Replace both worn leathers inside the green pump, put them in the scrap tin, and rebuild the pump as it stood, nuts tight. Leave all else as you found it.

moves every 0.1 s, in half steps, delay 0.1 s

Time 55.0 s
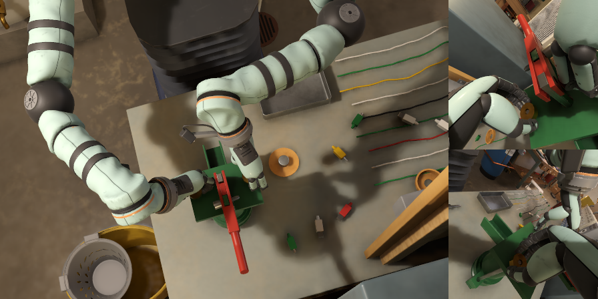C571 R459773317500600500586500552022t518523604i521557605m505557605e394743356 L486773325499600500438499578023t511478604i520442605m505442605e530740390

R502494504499588502500t499499500i500501500m500502500 L500496503498588499500t500501500i500497500m500497500
R501494506498608499500t499498500i500502500m500503500 L502496504498608499500t500502500i500497500m500497500
R502496504498610499500t500497500i500503500m500504500 L503496502498610499500t500504500m500496500
R500498503500608497500m500502500e457498509 L503496502499610502500t500504500m500499500
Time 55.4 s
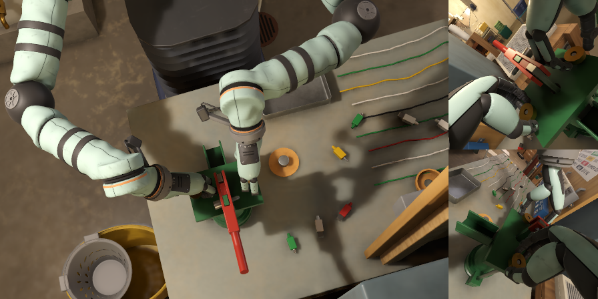C571 R459772317498600500598501481027t517520604i521559605m505560605e378746358 L486773325500600501506499600029t511480604i520439605m505439605e542746396

R500498503500608497500t499497500i500501500 L504496501499610502500t501503500
R500496503501610498500t498498500 L503498500499610502500
R500496503500610500500t497498500i499501500 L502498501499610502500
R500496503500610500500m501500500 L502496501499610502500
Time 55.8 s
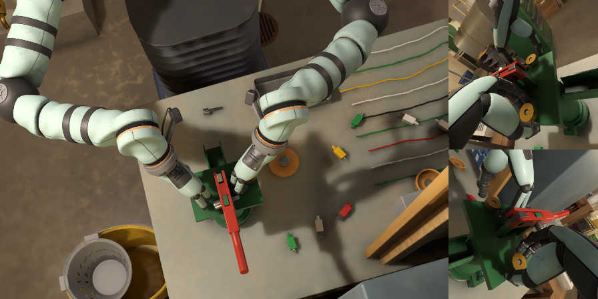C571 R459773317500600501543501410031t515518604i520561605m505561605e376742358 L487773325500600500584500554032t512483604i520439605m505439605e543749397

R502496501500610500500t498505500i499496500m501496500 L499496502500610500500t501495500i500505500m500505500
R502496501499610502500t498505500i500496500 L499496502500610500500
R499494502498584503500m500496500 L498496503500586500500
R498494503498540503500t500504499i500499500 L497496505498542499500t501490498i499504499m500504498
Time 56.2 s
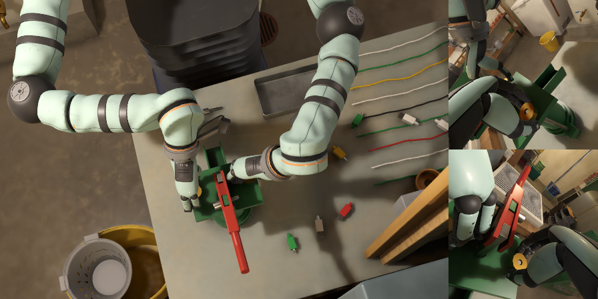C571 R459772317500600500477500403025t512520605i520557605m506558605e390734355 L486773324499600500599501488024t513479604i520443605m505443605e527741389

Rt502519494i499493498m499492497 Lt502479493i498509497m500509496
R499496504500502500500t504531487i498486496m499486494 Lt502475490i498511496m500511495
Rt503532486i498485495m499485493 Lt502479493i499508498m500509497
R499494502t503529487m500485494 Lt502476491i499511497m500512496
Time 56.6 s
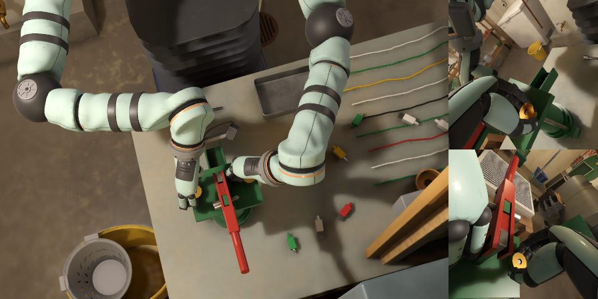C571 R459773317500600500475500403020t513524604i520556605m504556604e391733355 L486773325499600500599500487021t513477604i520444605m505444605e526740389

R499494502500474500500t502526490i498487496m500487495 L499494504500474500500t501478492
R499496502502430501500t502522492i499490497m500490496 L499496504500430500500t501481494i499509498m500510497
R499496502500402500500t501517494i499493498m500493497 L499496504500402500500t501485496i499506499m499507498
R499496502498392499500t500512497i499495499m501495499 L499496504500392500500t501489497i499504499m499505498e565532536
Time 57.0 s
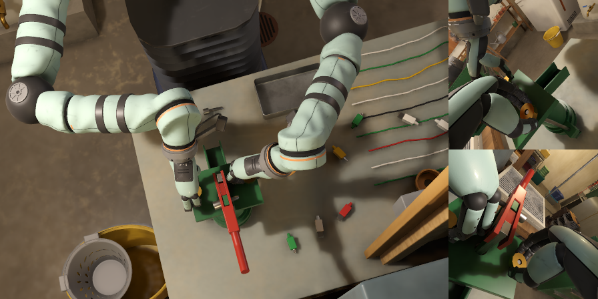C571 R459773317500600501518501402020t513523604i520556605m504556604e382739356 L486773325501600500595500531020t512477604i520444605m506444605e538746394

R499496502498388499500t500509498i499497499m501497499 L500496503499390502500t502492498i499502499m499504498
R499496502500388500500t500506499i500498500 L500496503499390502500t502495499i499501500m500503499
R499496502500390500500t500505499i500498500m500497499e491530509 L500496503500390503500t502496499m500502499
R500496503500390497500 L500496503500392503500t501495499m500503499
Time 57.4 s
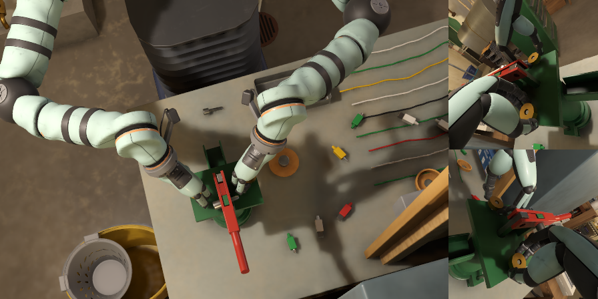C571 R459772317498600500585502447022t513522604i520557605m505557605e375745359 L486773325500600500541500591022t512478604i520443605m505443605e546746398

R500496503500388497500t499507498i499497499 L500496503500390500500t501493499i500504499m500504499
R500496503501390498500 L499496502500390500500t501492499m500505499
R502496501500390500500t500503499i500498499m500498499 L500496503498390499500t501496499i500502499m500502499
R502496501500390500500t500499500i501500500m500499500 L500496503501390498500t501500500i500499500m500499500
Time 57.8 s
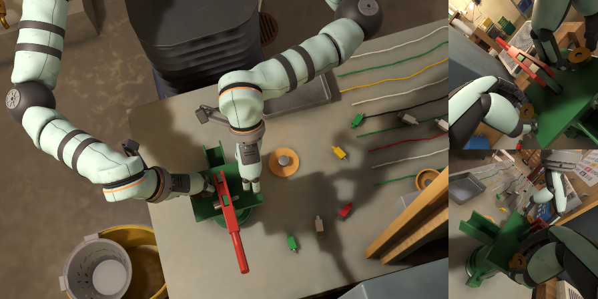C571 R459772317500600500596500527022t513522604i520557605m505557605e386745357 L486773325498600500461500592022t512478604i521444605m505444605e537740392

R502496504500440500500t500499500i500501500m500501500 L500496503501438498500t501501500i499498501e449486479
R502496504499528502500t500498500i500502500m500502500 L500496503500528497500t501502500i499497501m500498500
R499496504498588503500t499498500i500503500m500503500 L501496506501588498500t501502500i500497500m500497500
R501494506499608502500t500497500i500503500m500504500 L501496506498608499500t500503500i500497500m500497500
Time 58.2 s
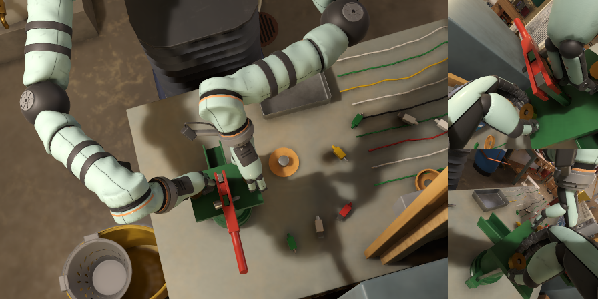C571 R459772317499600500599501512027t513520604i520559605m505559605e385745357 L486772325500600501475499597027t512480604i520440606m505441605e537741392

R502496504498610499500i500503500m500504500e436508514 L502496504498612499500i500497500m500497500
R500498503498610499500t500497500i500502500m500502500 L504498501500612500500i500498500
R500498503498610499500 L504498501500610503500
R500498503500608497500t500499500 L502498501499610502500
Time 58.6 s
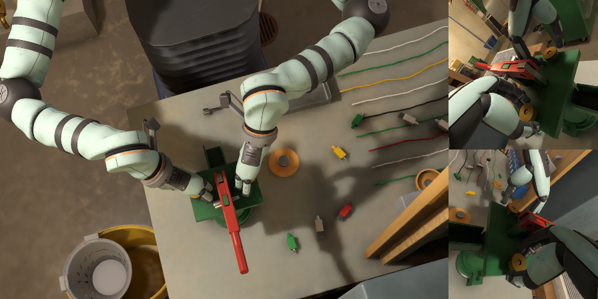C571 R459773317499600500576501435033t513517604i520562605m505562605e374743359 L486773325500600501555499584032t512482605i520438606m505438605e545747398

R502496501500608497500 L502498501499610502500
R500496503500610500500 L500496500500610503500t501501500
R500496503500610500500t500505500i500496500m500495500 L500496500500610503500t501495500i500506500m501505500
R500496503499610502500 L499496502499610502500
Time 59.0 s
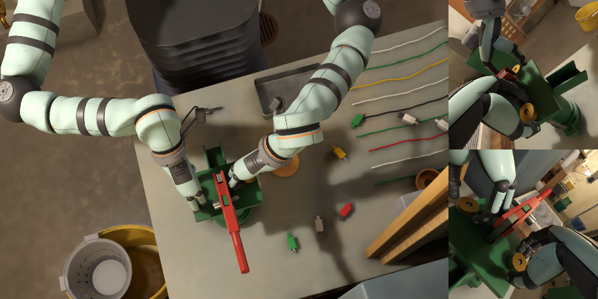C571 R459773317501600501514501401032t513517604i520561605m505561605e382736356 L487773325500600500597500526030t513482605i520439606m505440605e537746393

R499496502499562502500i500496500e552484492 L497496505t500499500i500502500m501500500
R499494502499472502500t500503500i499499500 L497496505501472498500t501490497i499505498m500504498
R499494504500412503500t501516495i499494498m500493497 L498496506501410498500t501483495i499508497m499507497
R498496506499392502500t503529488i498487496m500487494 L499496504498392499500t502479493i499510497m499509497
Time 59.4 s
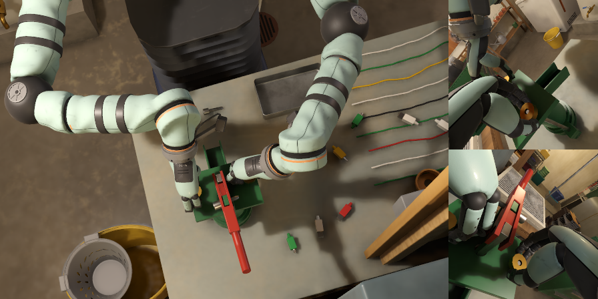C571 R459772318499600501528501404022t514523604i520557604m505557605e382738356 L487773325500600500591500541021t512477604i520443605m505443604e538746394

R498496503498388499500t503534484i498484495m500483492 L499494504500390500500t503474490i498513496m499512496e550510530
R497496500500388497500t502529487i498486496m500484493 L498494503499390502500t504474489i498513496m500512495
R498496499501388498500i498486496m499483493 L499496502499390502500t504474490i498515496m500514495
R498494499500388500500t500525490i498489497m499486495 L499496502499390502500t504477491i498513496m500512495
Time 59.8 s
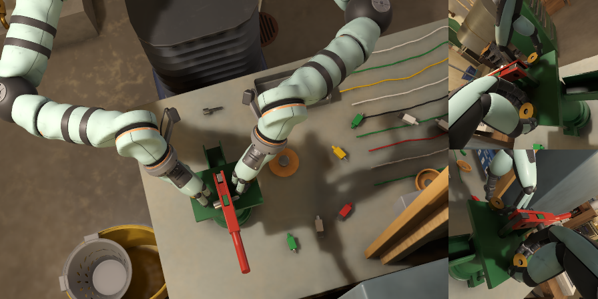C571 R459773318499600500585501447019t515525604i520555604m506557605e374744359 L486773325500600500542500591020t512475604i520443605m505443604e546745398

R498494499500390497500t499519493i499491497m499489496 L499496502500390500500t503481494i498511497m499509497
R500496500500390497500t497514496i499494499m500493498 L499494502500390500500t503486496i498508498m499507498
R500496500501390498500t498507498i500497499m500496499 L500496500500390500500t501493498i499504499m500504499
R503494500501388498500t500501500i500499500m500499500 L502496501501388498500t500499500i501500500m501500500
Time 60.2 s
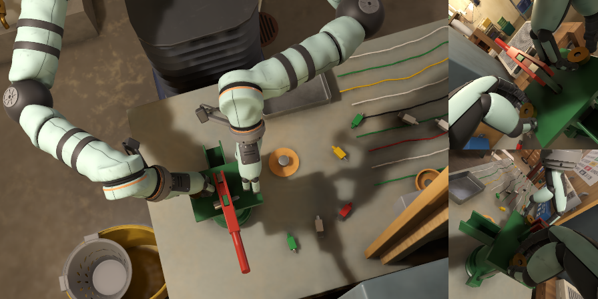C571 R459772317499600500596501527020t515524604i520556605m505557605e385744357 L486773325498600500461499592021t512476604i520443605m505443605e537738392

Rt500499500i499500500m500500499 L502494501500438497500t499500500i501499500m501499500
R503496502500526500500t500499500i499501500m500501500 L500496503498528496500t500501500i500499500m500498500
R502496504499588502500t499499500i499501500m500502500 L502496504500588497500t501501500i500498500m500498500
R502496504497608500500t499498500i500502500m500503500e419522514 L502496504500608500500t501502500i500497500m500497500
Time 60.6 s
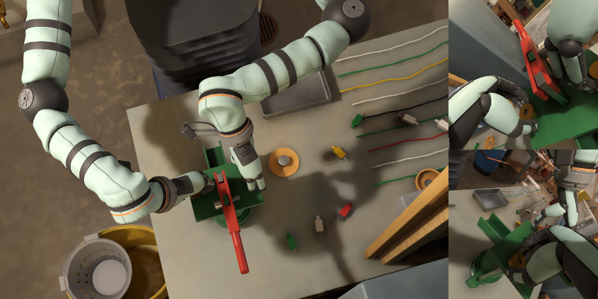C571 R459772317499600500597501522024t516522604i520558605m505558605e385744357 L486773325500600500465500594025t512479604i521442605m505441605e537739392

R502496504498610499500t500497499i500503499m500504499 L502496504500610500500t500503500i500496500m500497500
R502496504500610497500t500497499i500503499m500502499 L503496502500612500500i500498500
R500496503500610497500t499497500i500501500m500501500 L503496500499612502500t500503500
R500496503500608497500t498498501 L503496500499610502500m500501500
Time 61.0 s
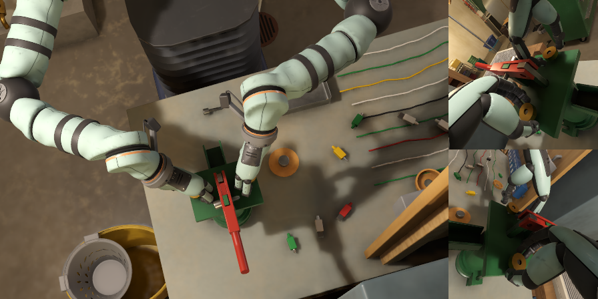C571 R459772317499600500582501443030t515518604i520561604m505561604e374742358 L486772325501600501546499589031t512481604i521439605m505438605e546745398

R500496503501608498500i500500501 L502498501499610502500i499500500m500501500
R500496503500610500500e550476484 L500498500500610503500
R500496503499610502500t499505500i500496500m500496500 L500496500500610503500t501495500i499505500m500505500
R500496503499610502500i500495500 L499496502499610502500
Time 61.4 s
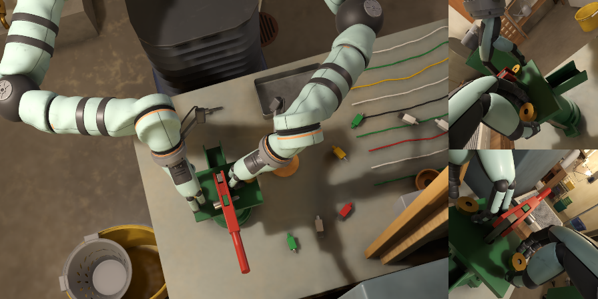C571 R459773317500600501503501400028t513519605i520559605m505560605e382736356 L487772324499600500599501515027t512481604i520440605m505441605e537745393

R499494502499586502500m500496500 L497496505497584500500t501498500i500502500m500501500
R499494502499542502500t500505499 L497496508498542499500t501490498i499505499m500504499
R499494504t501519494i499492497m500493497 Lt502478493i499510497m500509496
Rt503530488i499487495m500488495 Lt503471488i498514495m499513494
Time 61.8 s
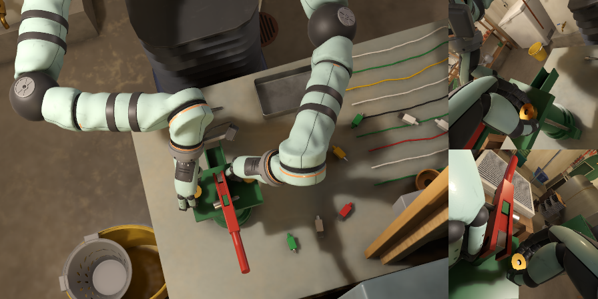C571 R459772317500600500475500403023t513522604i520556605m505557605e391730354 L486772325499600500599501486022t513477604i519444605m505443605e527740388

R500496503499500502500t502525490i499488496m500489495 Lt503473489i499512496
Rt502524491m500489496 Lt502474490i499512497m499514495
Ri498488497 Lt502476491i499511497m500513496
R499496502500474500500t502520493i498490497m500491497 L498496503500474500500t501481493i499509497m501510497
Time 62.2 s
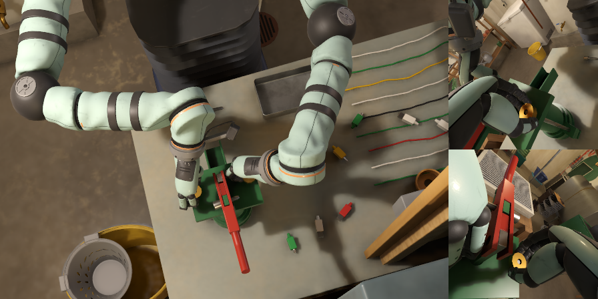C571 R459772317500600499475499403020t513523604i520555605m505556604e391730354 L487772325499600500599501487020t513476604i520444605m504444605e527740388

R500496503501430498500t502517495i498493498m500493498 L499496502501430498500t500485495i499506498m501507497
R500496503501400498500t502513497i499495499m500495499 L500496503500400500500t500489497i499504499m500505498
R499496502500392500500t502509498i499496499m500497499 L500496503499392502500t500492498i499502500m500504499
R499496502500390500500t501507498i500497499m500497499 L500496503499392502500t500494499i499501500m500503500e550508530
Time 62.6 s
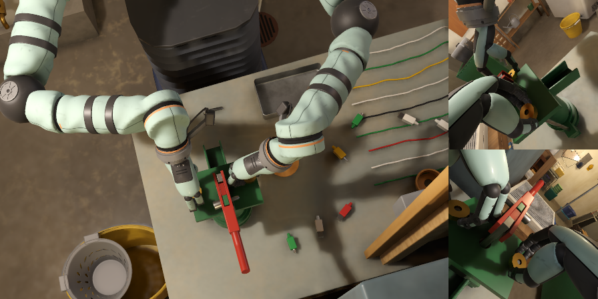C571 R459772317499600500538501408021t513523604i520556605m505557605e378738357 L486772325501600500587499550021t512478604i520444605m505444605e543745396

R500496503500390500500t500505499i500497499m500498499 L500496503499390502500t501494499
R500496503500390497500t500504499 L500496503499390502500t501495499m500502499
R499496502501390498500t500507499m500496499 L500498503500390503500t502496499i500501500
R499496502500390500500t501512497i499494499m500494498 L500498503502390501500t502497499
